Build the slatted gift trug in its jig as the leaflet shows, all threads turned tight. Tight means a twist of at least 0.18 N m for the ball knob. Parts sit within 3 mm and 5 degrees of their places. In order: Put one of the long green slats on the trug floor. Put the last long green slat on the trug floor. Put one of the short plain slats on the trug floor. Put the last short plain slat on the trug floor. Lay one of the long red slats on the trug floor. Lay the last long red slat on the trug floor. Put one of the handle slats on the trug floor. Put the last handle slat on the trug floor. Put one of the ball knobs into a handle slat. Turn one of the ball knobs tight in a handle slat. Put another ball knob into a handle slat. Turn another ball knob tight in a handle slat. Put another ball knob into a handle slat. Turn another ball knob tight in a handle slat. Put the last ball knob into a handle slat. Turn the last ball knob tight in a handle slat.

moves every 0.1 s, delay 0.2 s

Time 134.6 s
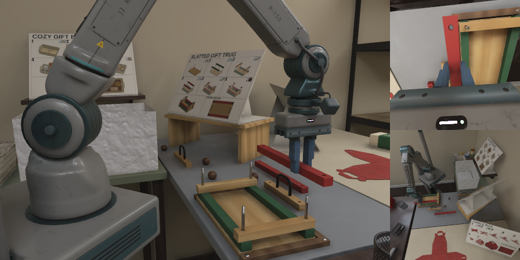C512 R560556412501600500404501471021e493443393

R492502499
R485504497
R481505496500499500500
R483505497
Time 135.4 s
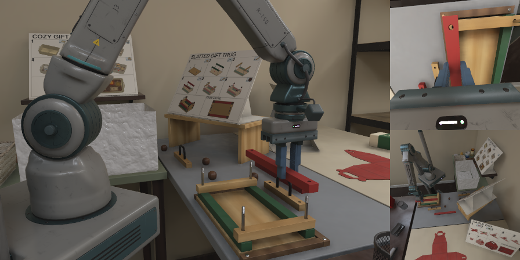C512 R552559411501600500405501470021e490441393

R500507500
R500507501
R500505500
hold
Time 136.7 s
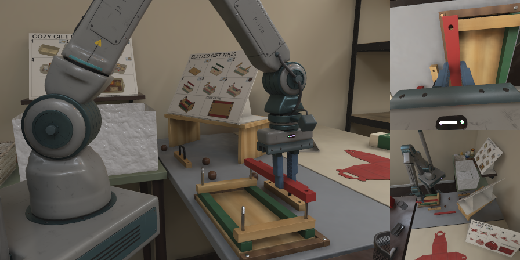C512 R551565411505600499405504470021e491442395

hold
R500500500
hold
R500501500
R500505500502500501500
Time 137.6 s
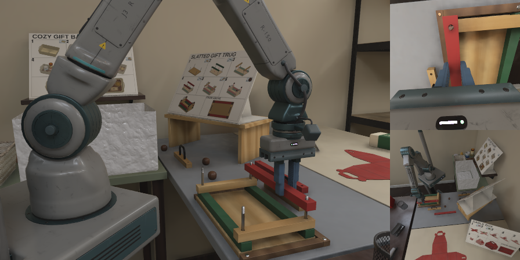C512 R552569411501600499405500470021e495445394

R500509500
R500505500
hold
hold
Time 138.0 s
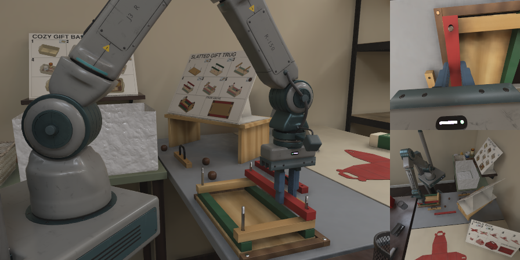C512 R552574411500600500405500470021e499447394

hold
R500500500500500500519
hold
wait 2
R500492501
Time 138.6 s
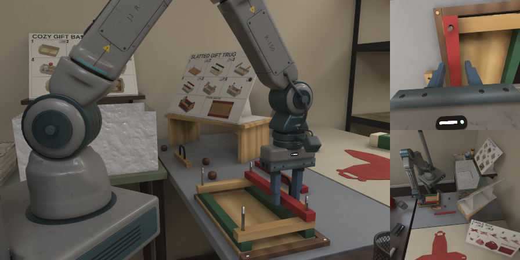C512 R552574411500600500405500470040e499447394

R500477503
R504469513
R509472529
R513483543500500500506
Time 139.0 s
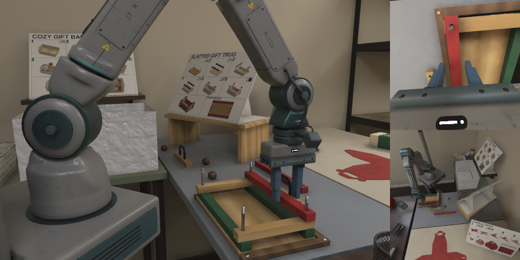C512 R552570411500600500405500470040e497446394

R515493549
R515498550
R515500550500499500500
R515501550
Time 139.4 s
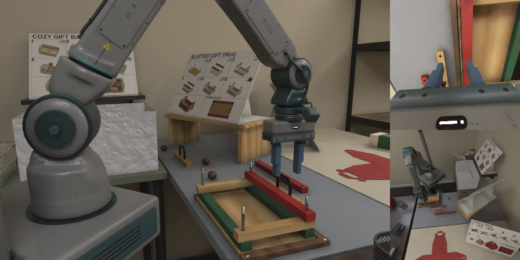C512 R557562426500600500405500470046e496446400

R515501550
R515502551
R515504551
R514510548
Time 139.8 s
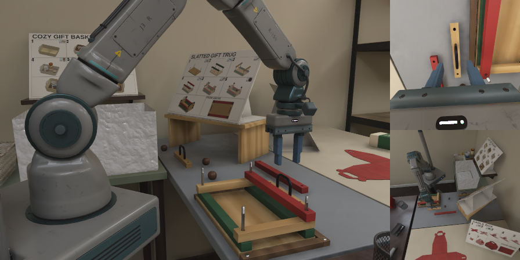C512 R563562447500600500405500469046e502452410

R513519543
R510526533
R506529520500500499500
R503522508
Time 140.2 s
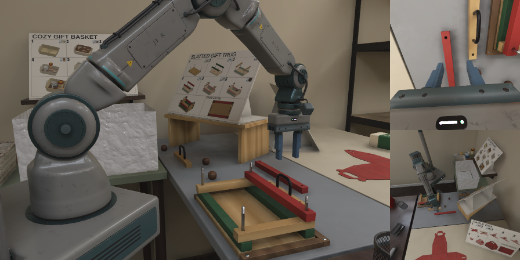C512 R569566467499600500405499469046e508463422

R501511502
hold
hold
R500513500
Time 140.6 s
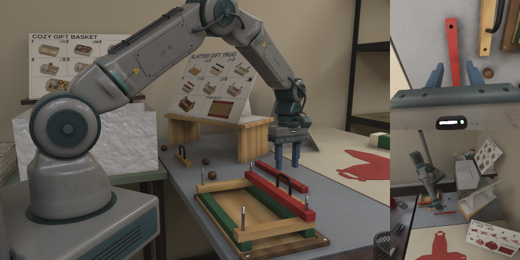C512 R571575472500600500405500469046e512470427

R501525500
R501529500
R501522500
R500513500
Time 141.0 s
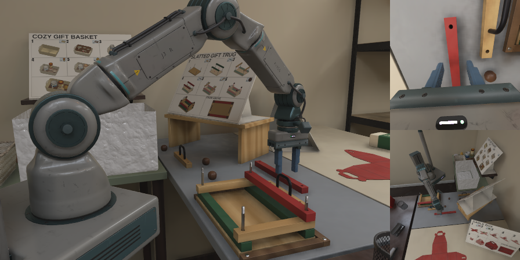C512 R571580472500600500405500469046e513473427

hold
hold
R499500500500500500460
R499500500500500500460
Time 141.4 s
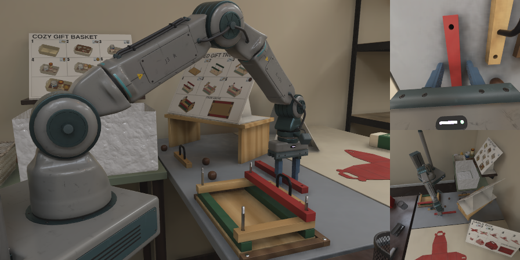C512 R571586472500600500405500469046e515476429

R500500500500500500460
hold
hold
hold
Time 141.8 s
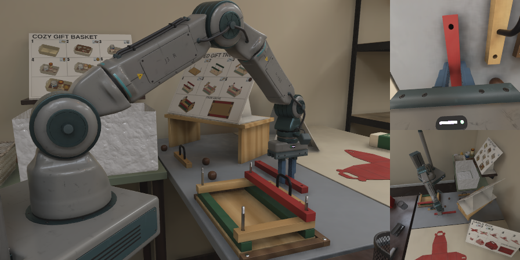C512 R571586472500600500405500469021e515476429

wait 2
R500483500
R500465500
R499450499
R496447496
R490450487
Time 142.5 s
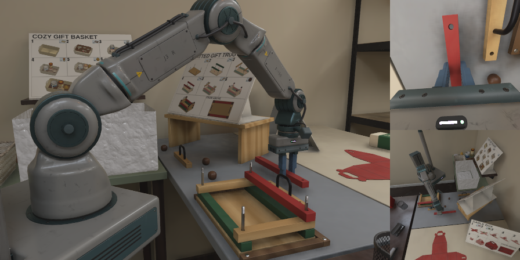C512 R571579472500600500405500469021e513473427

R482458476500501501500
R474473464
R469486459
R466495456
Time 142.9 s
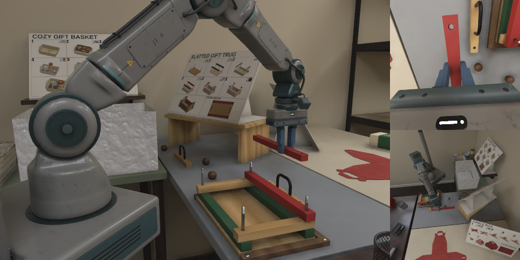C512 R567560467500600500405500470021e505459421

R466498456
R466500455
R466500455
R465500456
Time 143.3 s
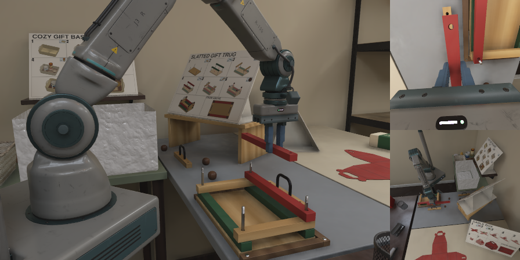C512 R554556450500600500405500470021e494446410

R465499456
R466500456
R466500456
R466500456
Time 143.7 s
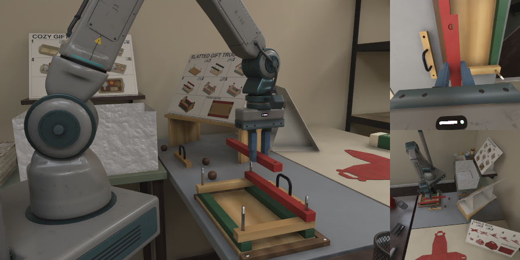C512 R539556431500600500405500470021e482438401

R466499456
R466499456
R467500457
R472500464
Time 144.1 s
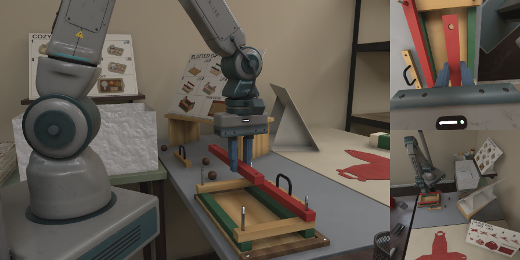C512 R525556413500600500405500470021e470432394

R478500472
R488500484
R495500494
hold
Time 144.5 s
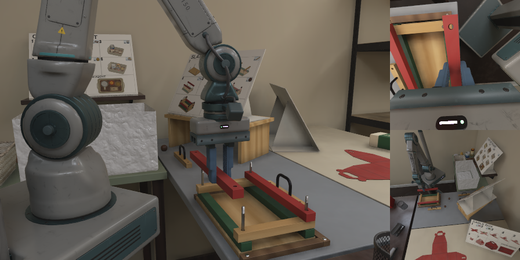C512 R513557398500600500405500470021e458430391

hold
R507502504
R512504508
R515506509
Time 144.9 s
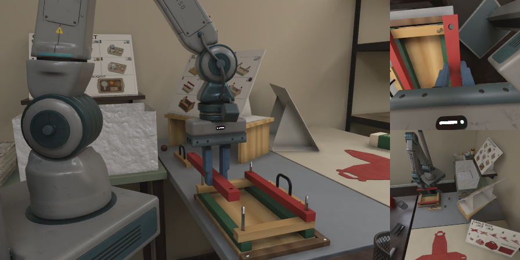C512 R512557397500600499405500470021e457429391

R513507508501500500500
R508506505
R504506503
R502505502
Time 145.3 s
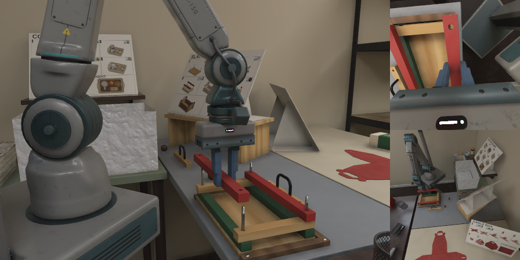C512 R517559400500600500405500470021e464431391

R501506501
R500507500
R499508500
R500505500
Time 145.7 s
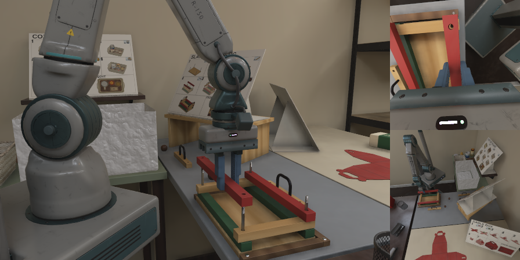C512 R518561401500600500405500470021e468432391

hold
hold
hold
R499501500499500497500
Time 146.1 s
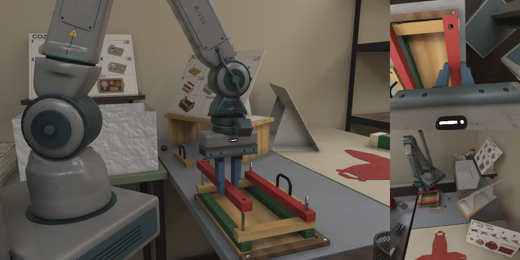C512 R518563401500600500405500470021e470432392

R499502500498500495500
R498506500
R499509500
R500509500499500502500
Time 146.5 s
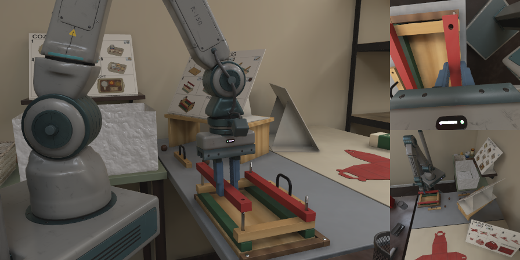C512 R518564401504600499405504470021e469432392

R501505500499500504500
R501501500499500503500
hold
hold
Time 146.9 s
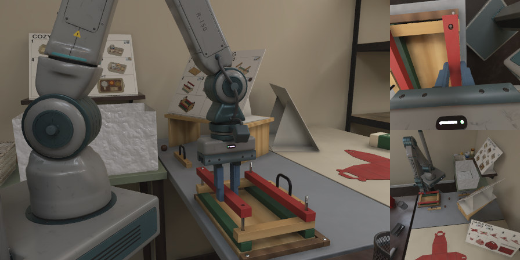C512 R518567401501600498405500470021e473433393

hold
R500505500502500500500
R500511500503500501500
R500514500
R500513500
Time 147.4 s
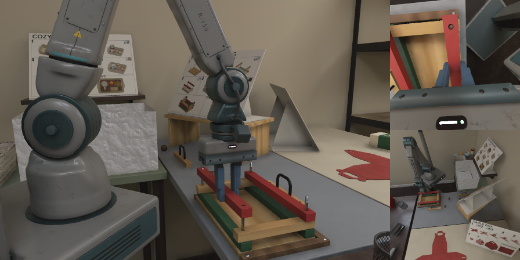C512 R518568401501600498405500470021e474434393

R500511500
R500509500
R500505500
hold
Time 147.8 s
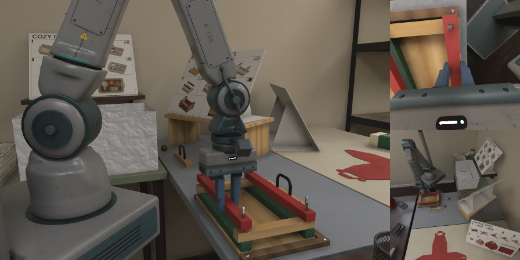C512 R518573401500600500405500470021e480436393

hold
hold
R500500500500500500519
hold
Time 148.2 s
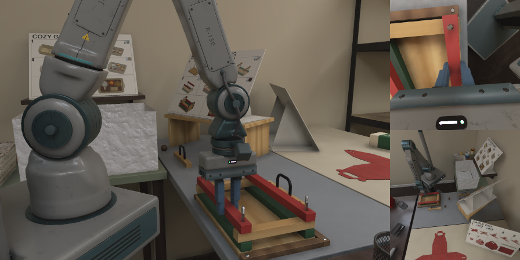C512 R518574401500600500405500470021e481437393

hold
hold
R500497500
R500482501
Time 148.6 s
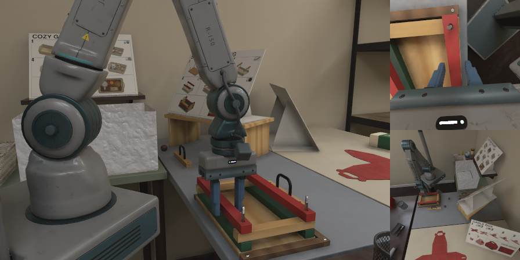C512 R518574401500600500405500470040e481437393

R499467505
R496460519
R492465534500500500506
R490478547
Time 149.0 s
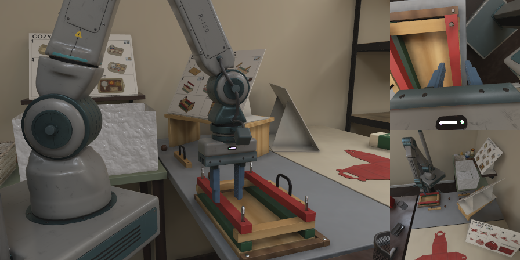C512 R518565402500600500405500470040e474434392

R488490553
R487498556
R487501557
R487502557
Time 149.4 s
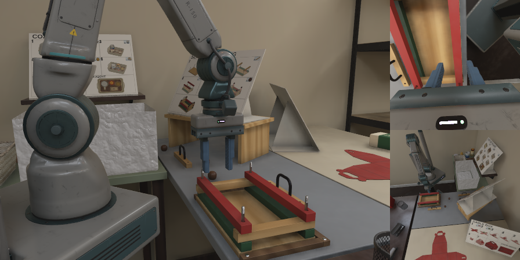C512 R514557421501600499405500470046e463431396

R487501557
R487501556
R487502556
R487502556e514509523
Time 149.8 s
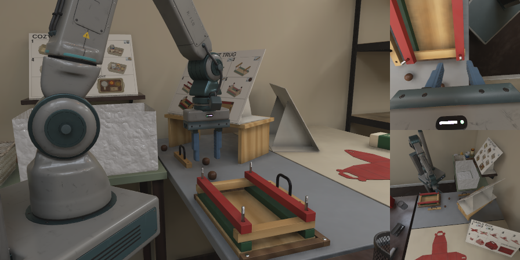C512 R508558445500600499405500470046e467433404

R487501557501499500500
R487501557
R486502556
R487502556
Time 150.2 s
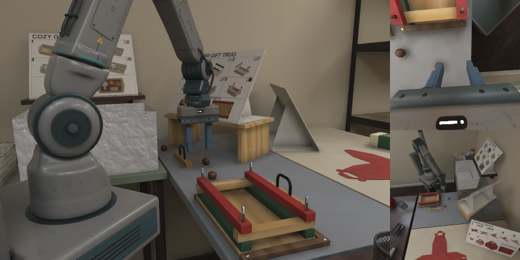C512 R503558468500600500405500469046e472436414

R487501556
R487501556
R487502556
R487502556
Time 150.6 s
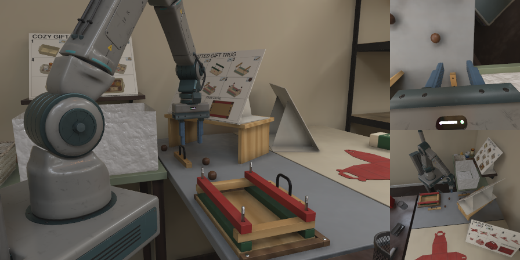C512 R498559492500600500405500469046e476442427

R487502556
R487504556
R487508553
R490515541
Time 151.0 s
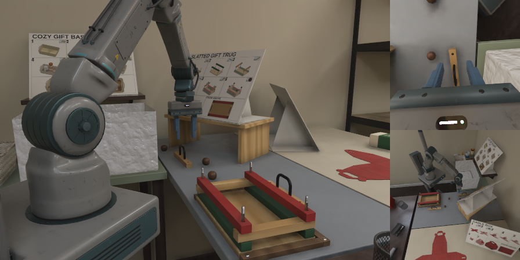C512 R492559515500600500405500470046e477452442

R493519528
R497513514
R499505505
hold
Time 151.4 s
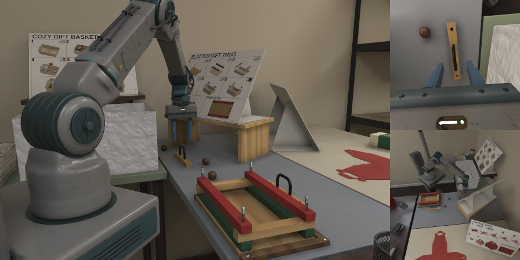C512 R489566531500600500405500469046e476463455

hold
hold
R501514499500499500500
R500528499
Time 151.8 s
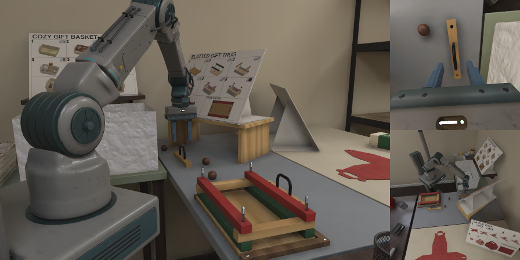C512 R489566531500600500405500469046e476464456

R500537499500498500500
R500537500
R500531499
R500523499
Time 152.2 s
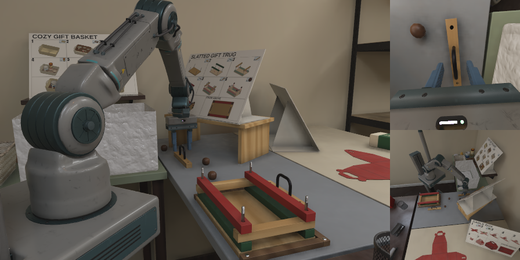C512 R489577531500600500405500468046e478468459

R500512500
R500504500
hold
R500500499500500500460
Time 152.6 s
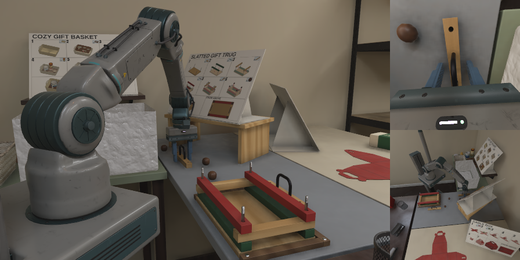C512 R489585531500600500405500467046e479473462

R500500500500500500460
R500500500500500500475
hold
hold
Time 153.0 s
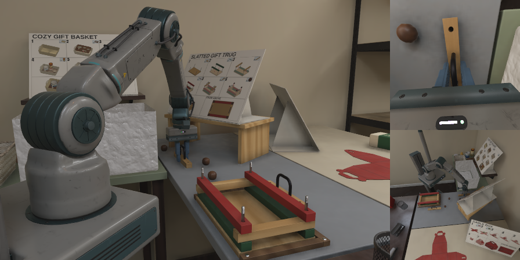C512 R489586531500600500405500467021e479473462

hold
R501483498500498500500
R503468494500494500500
R509462480500488500500
R515469465499481500500
R520478455499476500500
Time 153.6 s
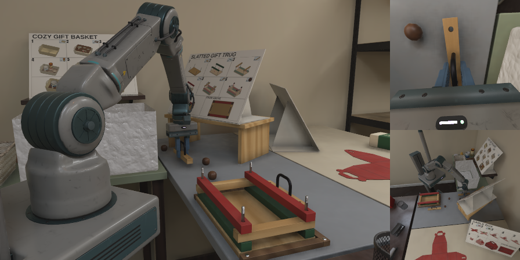C512 R489579530500600500407500464021e479469459

R521484451500473500500
R521488451500471501500
R522489451499470501500
R522490451499469500500
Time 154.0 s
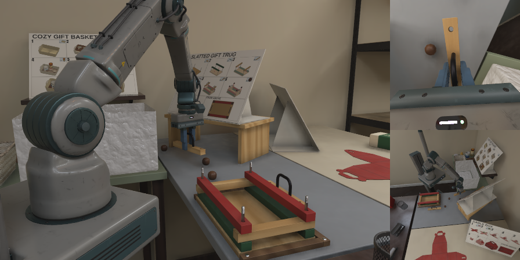C512 R496569513501600501423501436021e483457445

R521490452500469500500
R520489452500469500500
R521489452499469500500
R522490451499470500500
